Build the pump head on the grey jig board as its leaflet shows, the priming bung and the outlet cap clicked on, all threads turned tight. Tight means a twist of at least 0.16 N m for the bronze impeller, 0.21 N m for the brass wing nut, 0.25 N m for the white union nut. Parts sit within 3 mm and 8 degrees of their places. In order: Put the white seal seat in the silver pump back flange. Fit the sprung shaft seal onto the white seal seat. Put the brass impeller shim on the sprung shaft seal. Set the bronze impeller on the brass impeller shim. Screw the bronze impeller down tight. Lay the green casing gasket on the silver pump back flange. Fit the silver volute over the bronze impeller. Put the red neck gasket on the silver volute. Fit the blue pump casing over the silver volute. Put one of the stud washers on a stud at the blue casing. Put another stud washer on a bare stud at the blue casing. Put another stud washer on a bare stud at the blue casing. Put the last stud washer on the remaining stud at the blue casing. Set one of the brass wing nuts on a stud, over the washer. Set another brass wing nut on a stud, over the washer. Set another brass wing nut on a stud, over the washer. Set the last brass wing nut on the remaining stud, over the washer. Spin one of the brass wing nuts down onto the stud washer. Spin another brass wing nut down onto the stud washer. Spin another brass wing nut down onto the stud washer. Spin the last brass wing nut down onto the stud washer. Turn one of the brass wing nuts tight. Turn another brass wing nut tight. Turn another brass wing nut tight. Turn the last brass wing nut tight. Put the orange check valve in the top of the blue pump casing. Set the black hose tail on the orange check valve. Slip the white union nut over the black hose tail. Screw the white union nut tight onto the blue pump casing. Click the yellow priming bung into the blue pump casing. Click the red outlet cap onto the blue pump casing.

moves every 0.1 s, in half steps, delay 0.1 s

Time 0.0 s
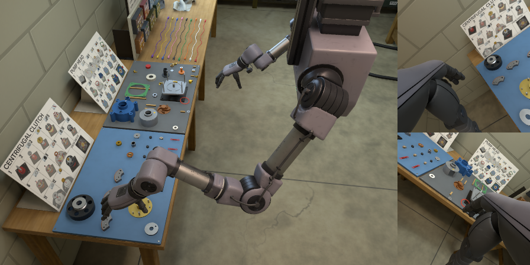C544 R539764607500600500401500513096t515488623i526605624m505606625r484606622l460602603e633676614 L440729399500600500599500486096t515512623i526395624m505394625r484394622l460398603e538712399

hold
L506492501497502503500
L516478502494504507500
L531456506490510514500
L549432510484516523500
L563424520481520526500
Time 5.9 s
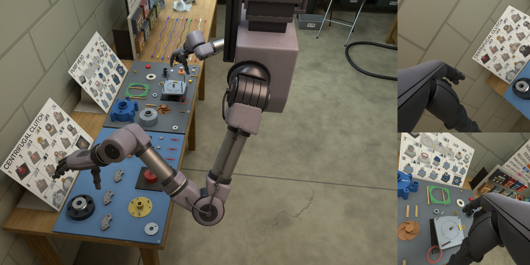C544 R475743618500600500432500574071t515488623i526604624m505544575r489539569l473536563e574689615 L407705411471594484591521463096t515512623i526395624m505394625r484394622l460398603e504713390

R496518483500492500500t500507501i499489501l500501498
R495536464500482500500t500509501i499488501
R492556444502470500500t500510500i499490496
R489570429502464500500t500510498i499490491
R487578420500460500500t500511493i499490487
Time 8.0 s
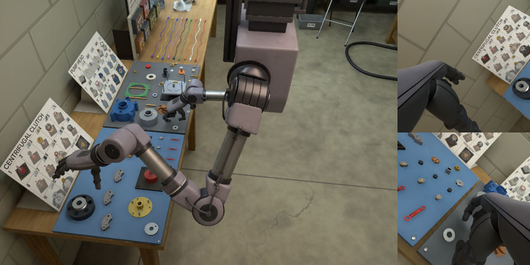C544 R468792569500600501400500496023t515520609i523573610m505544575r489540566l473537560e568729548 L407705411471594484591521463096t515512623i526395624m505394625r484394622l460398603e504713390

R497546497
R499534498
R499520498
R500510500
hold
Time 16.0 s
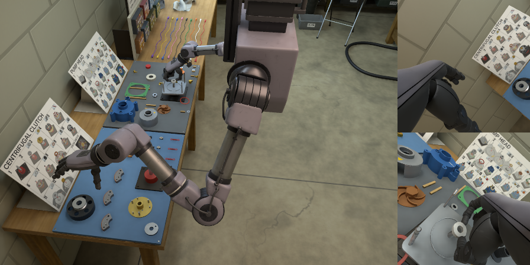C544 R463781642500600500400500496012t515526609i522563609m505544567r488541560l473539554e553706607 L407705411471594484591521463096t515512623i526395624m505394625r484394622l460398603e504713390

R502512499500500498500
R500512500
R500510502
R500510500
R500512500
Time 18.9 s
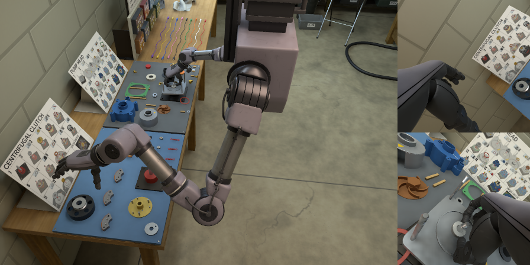C544 R463790642501600500400501496015t515524608i522565609m505544568r488541560l473539555e548710603 L407705411471594484591521463096t515512623i526395624m505394625r484394622l460398603e504713390

Rt500498500i500506500m500500505r500499504l500499503
Rt500501500i500503500r500500503l500499503
Rm500500502r500500502
hold
R500496500
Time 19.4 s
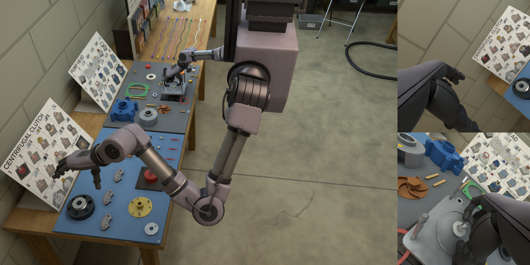C544 R463790642501600500400501496023t515520608i523574609m505543574r489540566l473537559e548710603 L407705411471594484591521463096t515512623i526395624m505394625r484394622l460398603e504713390

R500486500i500500501
R500468500i500499501
R502448500
R502428500i500499500
R500422500
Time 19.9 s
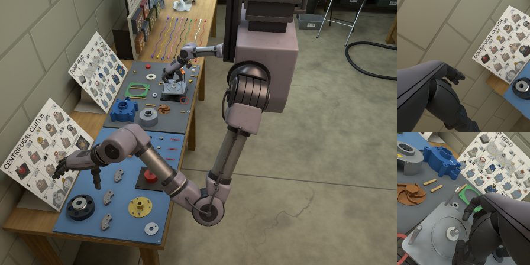C544 R463781642501600500400501496023t515520608i523573610m505543574r489540566l473537559e552707606 L407705411471594484591521463096t515512623i526395624m505394625r484394622l460398603e504713390

R500438500
R500460498
R500482498
hold
R500500500
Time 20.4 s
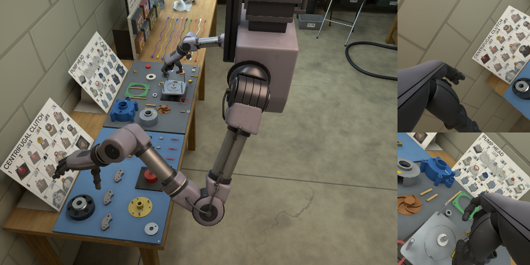C544 R463769642501600500400501496023t515520608i523573610m505543574r489540566l473537559e558698613 L407705411471594484591521463096t515512623i526395624m505394625r484394622l460398603e504713390

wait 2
Rt500498504i500504506
Rt500489513i501514514
Rt500476515i502525514
Rt500473509i502524507
Rt500481502i501513501
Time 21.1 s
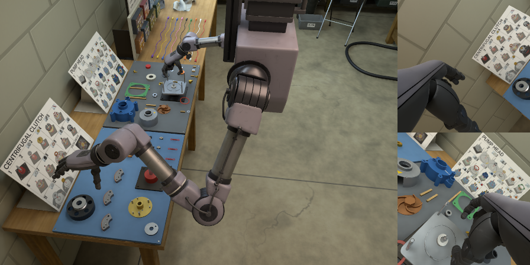C544 R463769642501600500400501496043t515508622i524590625m505543574r489540566l473537559e558698613 L407705411471594484591521463096t515512623i526395624m505394625r484394622l460398603e504713390

Ri500506499
Rt500496499
hold
hold
R490498498500508500500t500502501i500497501
R479496495500520500500t500505501i499494500
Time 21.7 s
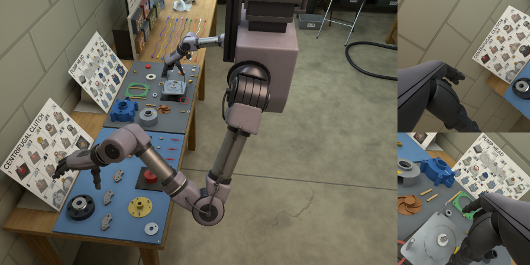C544 R462769642501600500400501499070t515488623i526603625m505543574r489540566l473537559e558698613 L407705411471594484591521463096t515512623i526395624m505394625r484394622l460398603e504713390

R462494488502536500500t500509501i499491500
R448492487502550500500t500510501i499491500
R439490482500560502500t500510500i499491500
R435490481501564502500t500510500i499490500
R437490482502564500500t500511500i499490500
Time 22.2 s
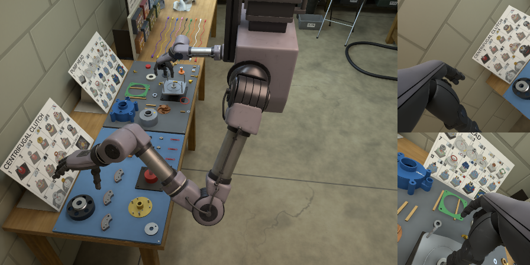C544 R450767638500600499408500538049t515502625i524589626m505543574r489540566l473537559e550710603 L407705411471594484591521463096t515512623i526395624m505394625r484394622l460398603e504713390

R438494484502560500500t500511500i499490500
R448508487502550500500t500511500i499490500
R466526489502534499500t500510500i500495500
R483544494502518499500t500507500i500495500
R490558498502508500500t500500499i500494499
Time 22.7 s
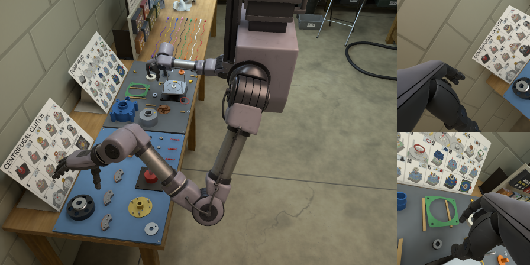C544 R437771635500600500434500575025t515519625i523575626m505543574r489540566l473537559e528721583 L407705411471594484591521463096t515512623i526395624m505394625r484394622l460398603e504713390

R498564500t501512498i499481496m500500498r500500498l500500498
R500560500500500500500t500501500i500499500m500500501r500500501l500501500
R502546500t500505500i500498500m500500501r500500501
R500528500t499496501i501508502l500500501
R500514500
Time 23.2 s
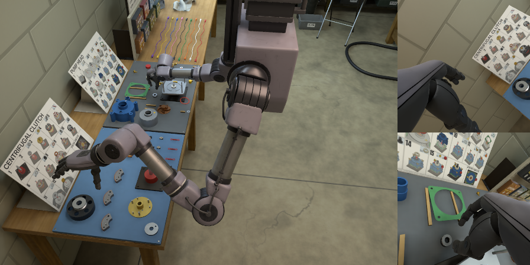C544 R437785634500600500434500575016t516524624i522567625m505543574r489540566l473538559e524721580 L407705411471594484591521463096t515512623i526395624m505394625r484394622l460398603e504713390

hold
Ri500502500
hold
R500502500
R500516500
R500534498
R500548498
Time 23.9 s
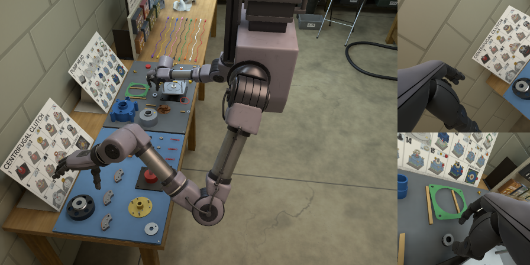C544 R436787635500600500434500575021t515521625i523572626m505543574r489540566l473538559e523721579 L407705411471594484591521463096t515512623i526395624m505394625r484394622l460398603e504713390

R500554498
R500540500
R502524500
R502512499
hold
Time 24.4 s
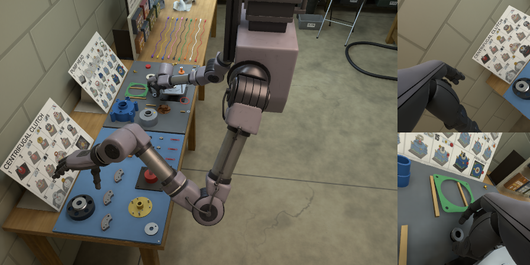C544 R436797635500600500434500575021t515521625i523572626m505543574r489540566l473538559e518720577 L407705411471594484591521463096t515512623i526395624m505394625r484394622l460398603e504713390

R505510495
hold
Rt500503500i500498500
Rt500506500i499495500
Rt500506500
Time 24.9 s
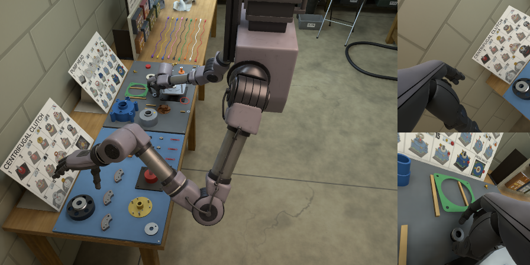C544 R436798635501600499434501575020t515522625i523571626m505543574r489540566l473538559e517720577 L407705411471594484591521463096t515512623i526395624m505394625r484394622l460398603e504713390

Rt500505500i499495500
Rt500505500i499495500
Rt500505500i499495500
Rt501502499i500497499
Rt501506498i500493498m500500498r500500498l500500499
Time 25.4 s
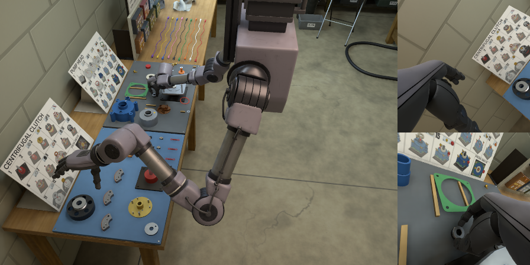C544 R436798635501600499434501575011t515528625i522565626m505543574r489540566l473538559e517720577 L407705411471594484591521463096t515512623i526395624m505394625r484394622l460398603e504713390

Rt501509497i499491497m500500497r500500497l500500497
Rm500500497r500500497
Rt501509498m500500497r500500497l500500498
Rm500500497r500500497l500500498
Rm500500497r500500497l500500498
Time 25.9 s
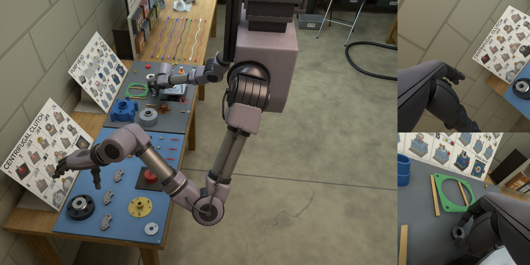C544 R436798635501600499434501575009t514529624i522564626m505544571r489540563l473538556e517720577 L407705411471594484591521463096t515512623i526395624m505394625r484394622l460398603e504713390

hold
R505504497m500500497r500501497l500501498
R505496497
R505476497i499491497m500500497r500501497l500501498
R502450499
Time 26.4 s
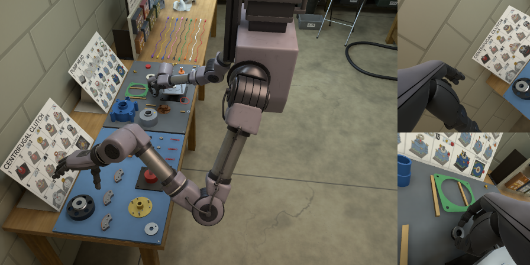C544 R436796634501600499434501575005t514532624i522562625m505544566r488541558l473539553e518720577 L407705411471594484591521463096t515512623i526395624m505394625r484394622l460398603e504713390

R502422500i500495499m500501498r500501499l500501498
R501404502
R510408502500492500500t501506498m500501499l500501499
R521422505500482500500t501507498
R543454511500468500500
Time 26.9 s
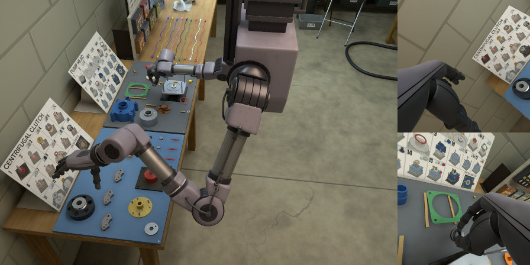C544 R438775634499600501432499573004t515533624i522560625m505545563r488542556l472540551e529721582 L407705411471594484591521463096t515512623i526395624m505394625r484394622l460398603e504713390

R562480514499452498500
R578498518499440498500
R580506518498436500500
R574512517498442501500
R561516513498452501500
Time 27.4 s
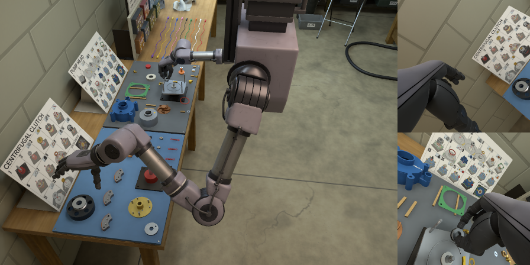C544 R458772639500600501404500529004t514533623i522560625m505545563r488542556l472540551e556709603 L407705411471595484591521463096t515512623i526395624m505394625r484394622l460398603e504713390

R539518510498468500500
R519516505500484500500
hold
Ri500494498m500500499r500501499
R500500502
